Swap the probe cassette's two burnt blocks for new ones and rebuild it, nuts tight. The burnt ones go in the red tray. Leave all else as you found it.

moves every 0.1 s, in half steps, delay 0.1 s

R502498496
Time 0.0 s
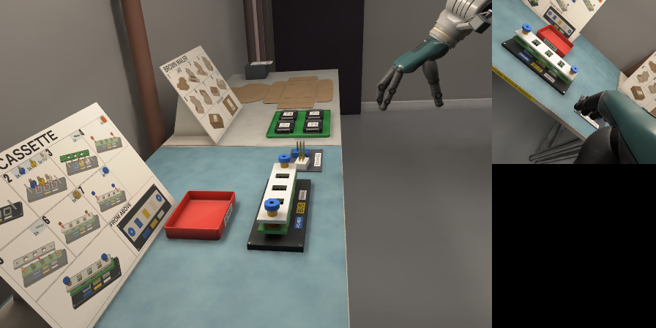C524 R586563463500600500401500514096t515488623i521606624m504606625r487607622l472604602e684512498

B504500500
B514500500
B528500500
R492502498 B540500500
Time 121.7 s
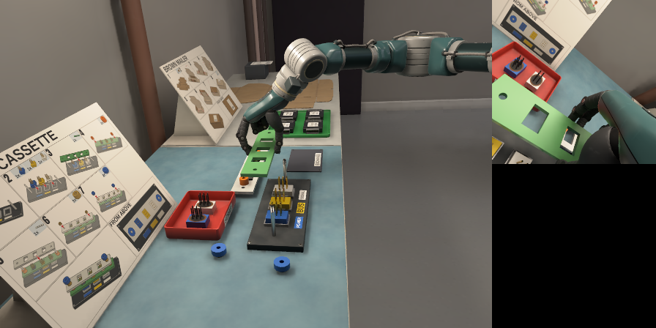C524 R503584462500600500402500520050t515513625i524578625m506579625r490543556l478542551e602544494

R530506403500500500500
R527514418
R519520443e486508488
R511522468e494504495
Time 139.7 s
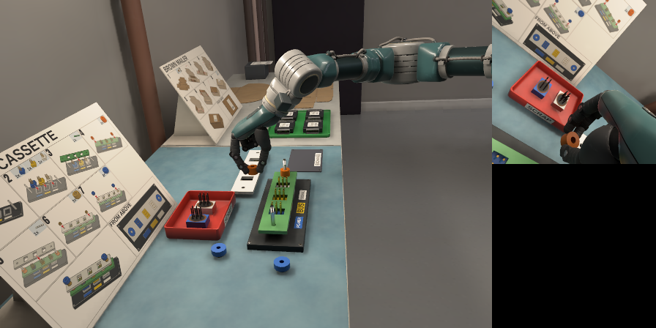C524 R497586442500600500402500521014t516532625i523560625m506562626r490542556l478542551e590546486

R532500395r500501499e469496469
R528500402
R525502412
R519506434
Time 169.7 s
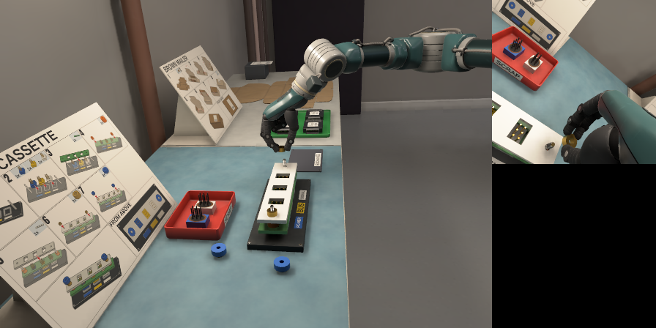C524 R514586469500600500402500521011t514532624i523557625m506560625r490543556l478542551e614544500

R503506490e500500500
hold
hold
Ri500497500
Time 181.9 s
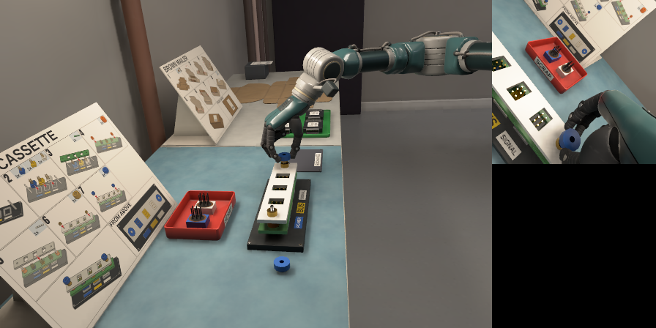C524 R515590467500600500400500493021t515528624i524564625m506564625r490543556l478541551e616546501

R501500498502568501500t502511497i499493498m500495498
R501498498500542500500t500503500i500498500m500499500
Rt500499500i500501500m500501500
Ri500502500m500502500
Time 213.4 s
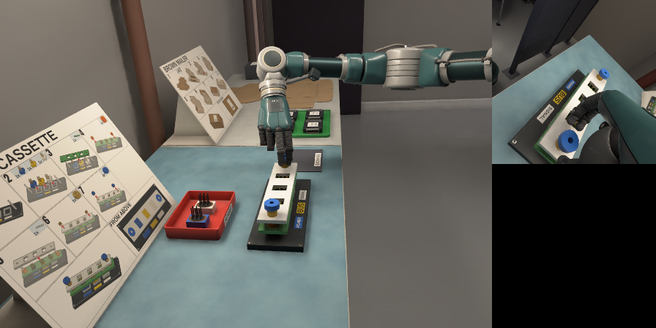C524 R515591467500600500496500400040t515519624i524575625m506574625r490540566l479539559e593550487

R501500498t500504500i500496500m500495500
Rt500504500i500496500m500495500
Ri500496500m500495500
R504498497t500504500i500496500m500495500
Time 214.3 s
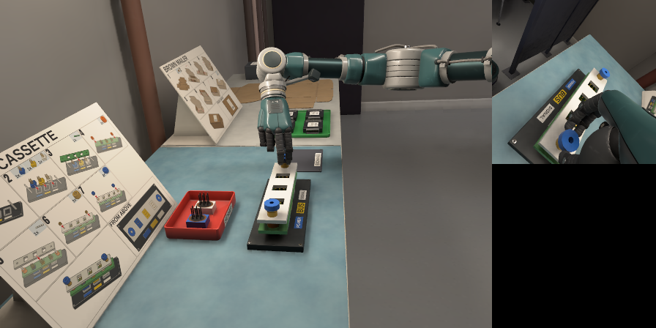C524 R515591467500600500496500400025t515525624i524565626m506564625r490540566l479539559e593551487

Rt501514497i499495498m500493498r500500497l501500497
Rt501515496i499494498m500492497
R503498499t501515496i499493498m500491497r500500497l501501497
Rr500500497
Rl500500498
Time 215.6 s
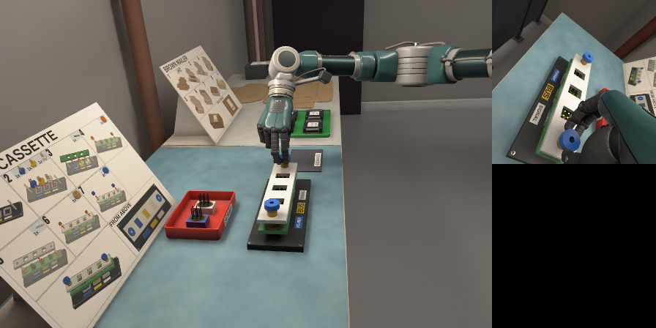C524 R515591467500600500462500408021t512528624i524564625m506564626r490541557l479541551e602551493

R501498498499572502500m500488495
R503498499501572503500t507520494
R503498499502572501500e538486519
R501498498500572500500
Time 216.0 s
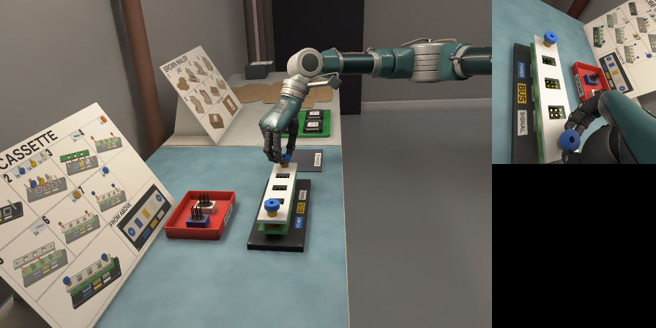C524 R515591467500600500422500438021t512528624i524564625m506564625r490543556l478542551e612550499

R503498499500572500500
R503498499500572500500
R503498499502572501500t508520494i498490497
R503498499502572501500
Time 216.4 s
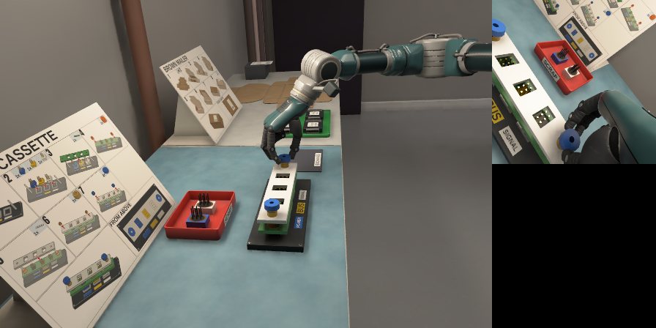C524 R515591467500600500401500484021t512528624i524564625m506564625r490543556l478542551e616548501

R501498498502564501500e481498493
R501498498500546500500
R501498498500530500500
R501498498500524500500t509520494
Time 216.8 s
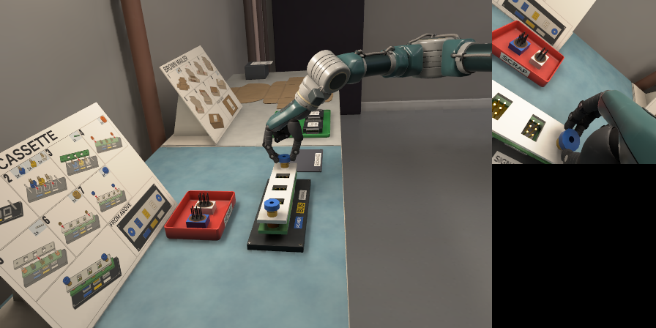C524 R515591467500600500404500526021t513528624i524564625m506563625r490543556l478542551e613548500

R501496498500524500500
R502496496500524500500
R502498496502524501500
R501498494502524501500
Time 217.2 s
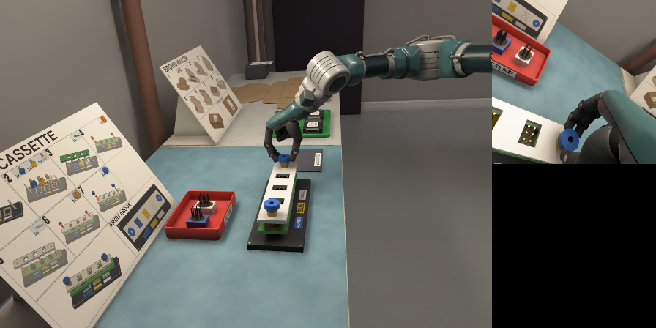C524 R515591468500600500409500543020t514528624i524564625m506561625r490543556l478542551e611548498

R501498494500524500500
R501498494500524500500
R501498494500522500500t510521493m499492496
R501498494500522500500
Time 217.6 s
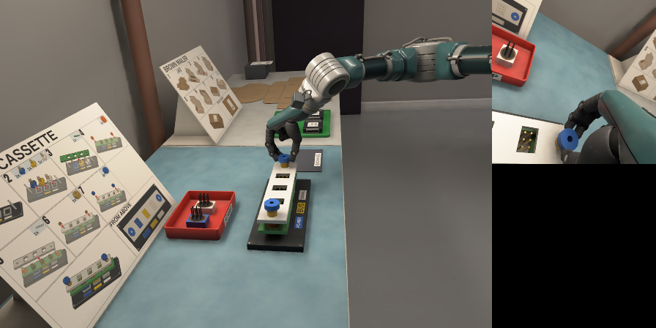C524 R515591468500600500418500557019t513528624i524564625m506561624r490543556l478542551e608549497

R501498494500520500500
hold
R498496495
hold
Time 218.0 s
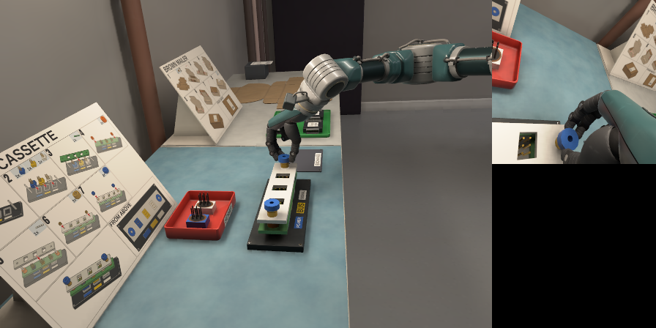C524 R516591468500600500426500567019t513528624i524564625m506561624r490543556l478542551e605550495

hold
Rt506512497i499494498m500496498
R498496495500492500500t501501500i500499500m500499500
R499496493498456499500t500499500i500501500m500501500e528490516
R501496494498416499500t501499500i500502500m500502500
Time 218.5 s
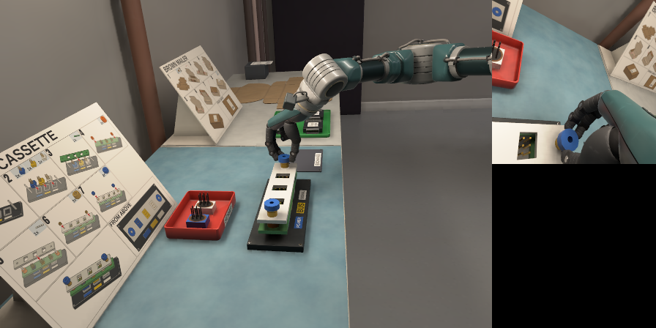C524 R515591468500600500423500564021t512526624i524564625m506561624r490543556l478542551e605550495

R503498495498398499500t501499500i500502500m500502500
R503498495499398502500t500498500i500502500m500502500e545486522
R501500494499404502500t501493500i500508500m500509500r500498502l500499501
R502498496499408502500t501493500m501512500r500498506l500499503
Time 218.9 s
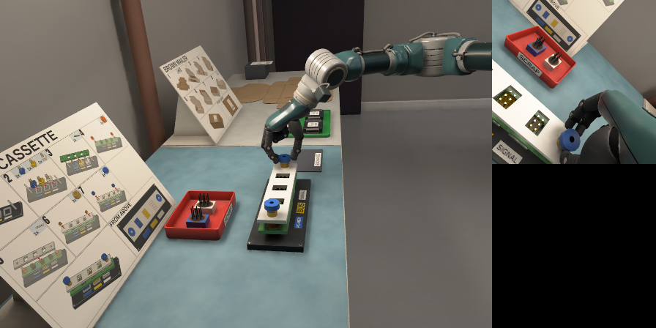C524 R515591467501600501400501498027t513524624i524568625m505565625r490542556l478542551e615547500

R503500499497410501500t502506500i499496500m501498501r500498510l501497508
R503500499498408499500t501507500i499495500m501496500
R501500498500408500500t501507500i500495500m500495500r500500504
R502498496499436502500t500505500i500495500m500495500
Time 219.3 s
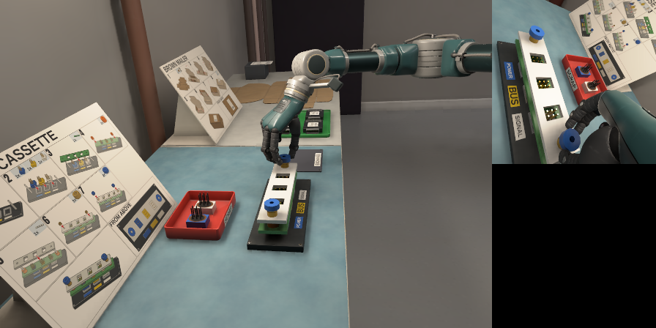C524 R515591467501600500421501438027t515526624i524568625m506568625r490540566l479539559e613548500

R502498496499472502500t500501500
Rt500500499i500495500m500495500
Rt500503499i500499499m500499499
Rt501513497i499496498m500496498r500500498l500501499
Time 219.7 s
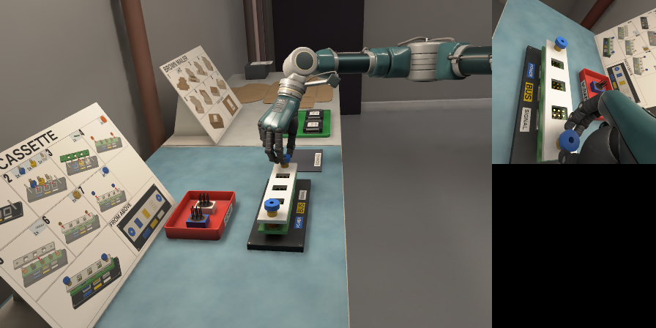C524 R515591467499600500435499424024t515525624i524564626m506564626r490540566l479539559e609549498

Rt501521495i499492498m500493497r500500497l500500498
Rt502524493i498489497m499490496r500500497l501500497
Rt502522493r500500497l501500497
Rr500500497
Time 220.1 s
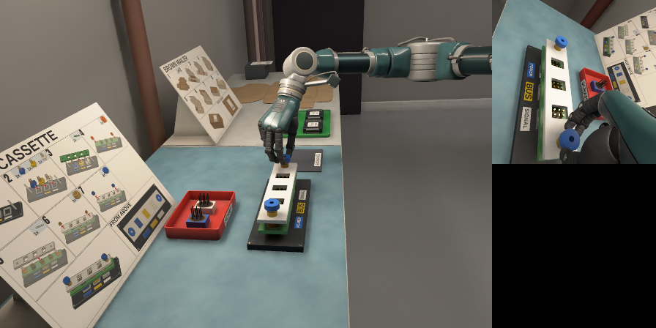C524 R515591467500600500435500424021t515528624i524565625m506564625r490540563l479539556e609549498

Rr500500497l500500498
Rr500500497l500500498
hold
Rr500501497l500501498
R500498496
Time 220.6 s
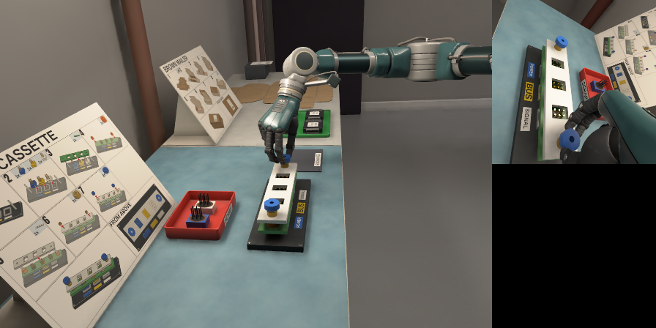C524 R515591467500600500435500424021t515528624i523565625m506564625r490540559l479539553e609549498

hold
Rr499501499l500501499
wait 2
R502498496500524500500r500501499l500501499e516492508
R502498496500550500500
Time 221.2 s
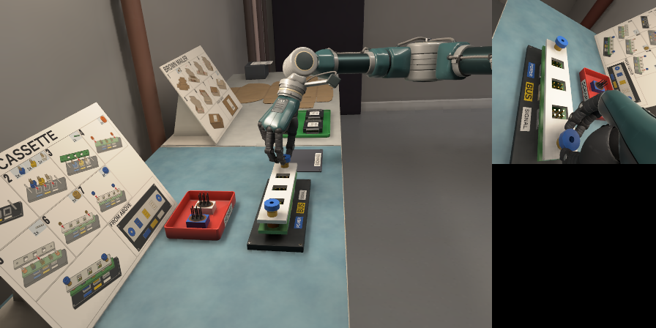C524 R515591467500600500435500424021t515528624i523564625m506563625r490541557l478541551e609549498

R502498496500564500500
R500498496500566500500t507522493r500501500
R499498497502566501500
R499498497502564501500
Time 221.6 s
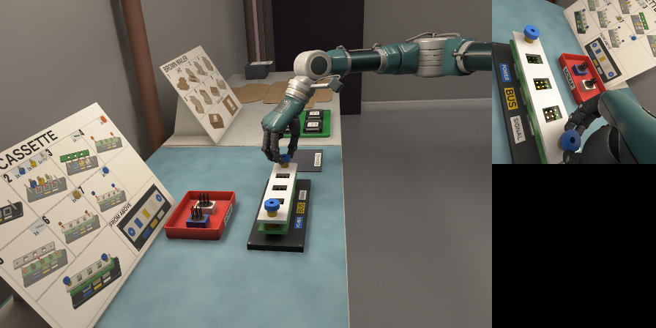C524 R515591467501600500411500455020t510528624i524563625m506564625r490542556l478542551e615547500

R501498498502564501500t511523493
R501498498500566500500
R501498498500566500500e487494496
R501498498502562501500
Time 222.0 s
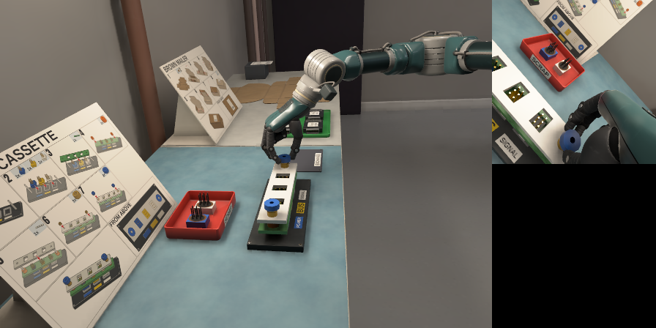C524 R515591467500600500400500498020t510528624i524563625m506564625r490543556l478542551e615546501

R501496498502548501500t512523493
R501498498500534500500
R501498498500526500500
R501496498500524500500t513523493
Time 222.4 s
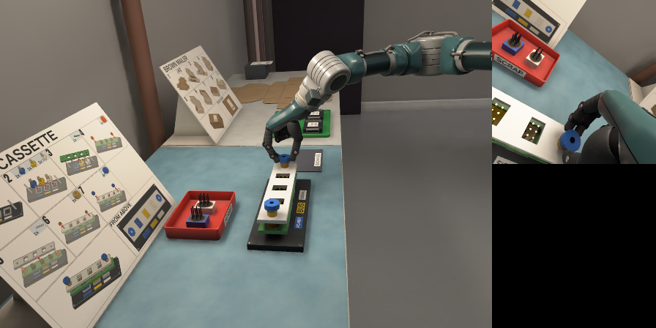C524 R515591467500600500405500532020t510528624i524563625m506564625r490543556l478542551e612546499

R501498498501522498500
R501498498503524499500
R501498498502540501500t513524492
R501498498500552500500
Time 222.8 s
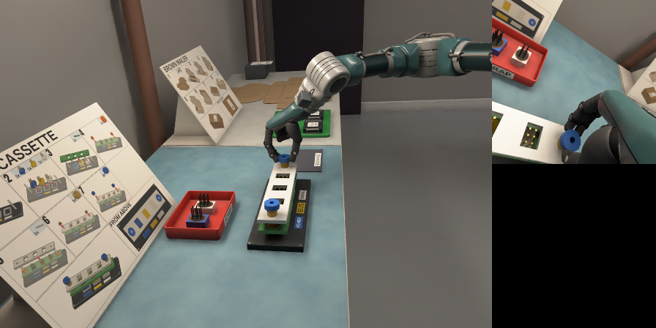C524 R515591467500600500412500547021t511527624i524563625m506564625r490543556l478542551e609546498

R501496498501538498500
R501496498501516498500
Rt507521493i498491497m500488495
hold
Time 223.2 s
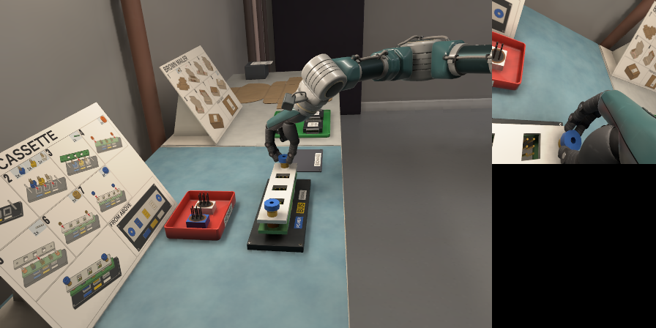C524 R515591467500600500425500566019t518529624i524562625m506565625r490543556l478542551e604547495

hold
Rt504521493
Rt502511497i499495499m500494498
Rt501500500i500499500m500499500
R503496499500478500500t500499500i500501500m500501500
R503498499500436500500t500499500i500502500m500501500e544492524
R504498497500406500500t500499500i500502500m500502500
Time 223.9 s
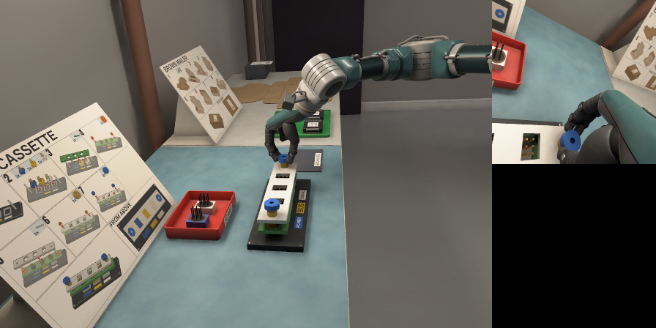C524 R515591467500600500422500562023t518527625i524563625m506566626r490543556l478542551e605547496

R504498497500398500500t500498500i500503500m500503500
R504500497499400502500t498492500i500509500m500508500r500499502l500499503
R502500496497404501500t497492500i500511500m500508500r500498506
R502500496497408501500t497501500i500501500m500499500r500498509l501497508
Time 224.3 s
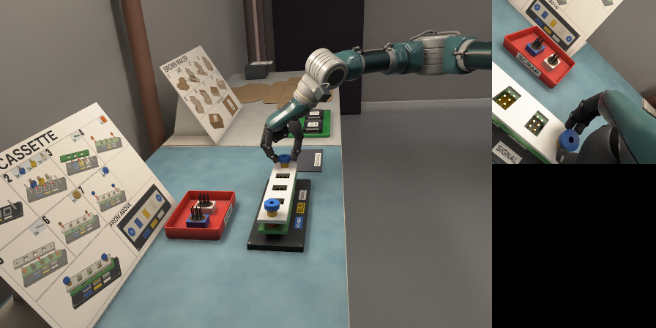C524 R515591467501600501400501499031t518523625i524569625m506570626r490542557l478542551e615546501

R500500496497408501500t498507500i500495500m500494500l501498507
R502500496499408502500e465508485
R502498496499420502500t499506500i500495500m500494500
R502496496499454502500t499505500i500495500m500494500
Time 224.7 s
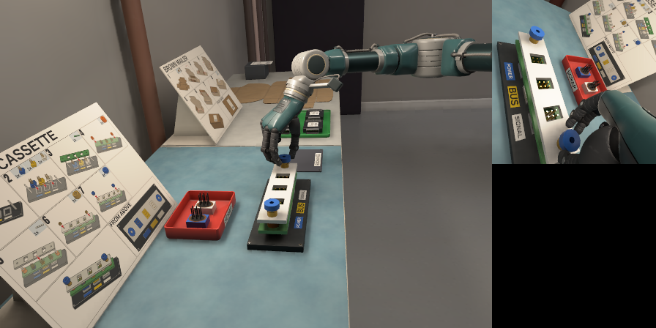C524 R515591467500600500421500438028t516525625i524569626m506568626r490540566l479539559e612547499

R502498496500484500500t499500500i500494500m500494500
Ri500494500m500499499
Ri500494500m500499499
R503500499t500507498i500498499m500496498
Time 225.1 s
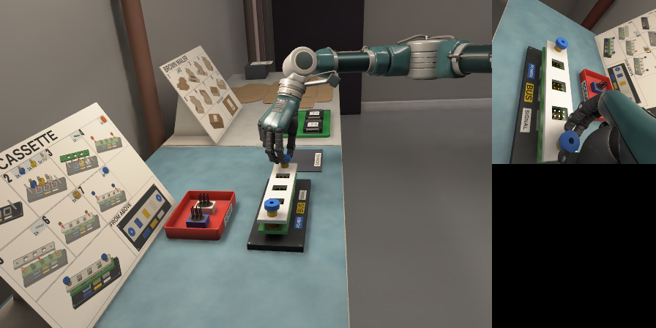C524 R515591467500600500436500423024t516525625i524563626m506564626r490540566l479539560e609548498

Rt500515496i499496498m500493498r500500498l500500498
Rt501520495i498494497m499491497r500500497l501500497
Rt501518496i498492498r500500497
Ri499492498m499490497r500500497l501501497
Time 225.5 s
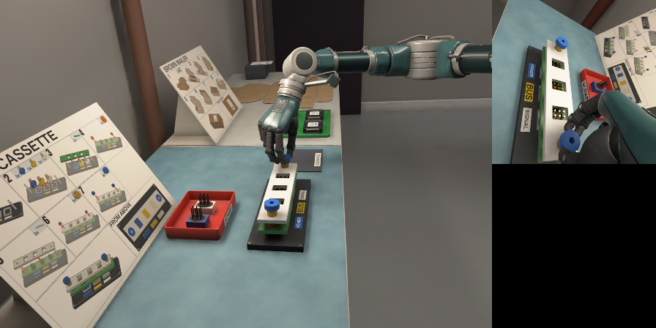C524 R515591467500600500436500424021t516527625i524563625m506564626r490540563l479539557e609548498

Rt500517495r500500497
R501498498500510500500t500518495m500490496r500500497l500500498
R501500498500534500500t500519494i498492497r500500497l500500498
R501500498500554500500t501520494i498491497m500489496l500500498
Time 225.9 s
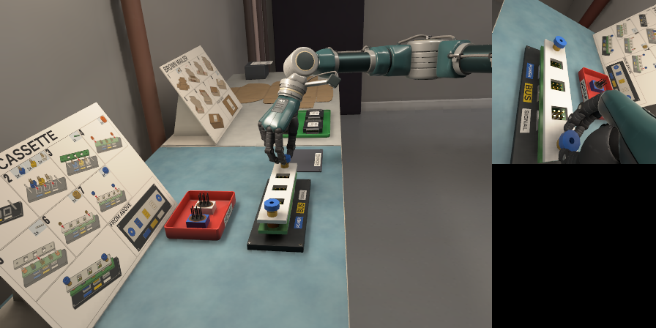C524 R515591467500600500432500427021t515527625i524562625m506563626r490540560l479540554e610548498

R501498498502562501500t503522493m500488495r500501497l500501498
R500498500502564501500t506523493m499486495l500501498
R499498502500566500500t508523493m499486494
R501498503500560500500t511524493r499501499l500501499
